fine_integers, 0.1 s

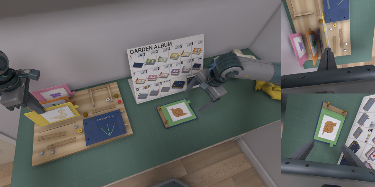R 523 -208 902, 13 10 -99, 98 16 14, 104. L 629 458 990, 0 0 -100, -100 -1 0, 1. Base. Camera 232 176 1522, 54 -19 -82, -32 -95 1
52303,-20807,90240,19943,23694,2475,10377,62910,45760,99037,22246,-22130,49,76,0,0,0

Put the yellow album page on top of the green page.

53597,-13007,92326,17271,24879,5111,10377,62204,40227,100511,23081,-20167,-258,0,10,3,0
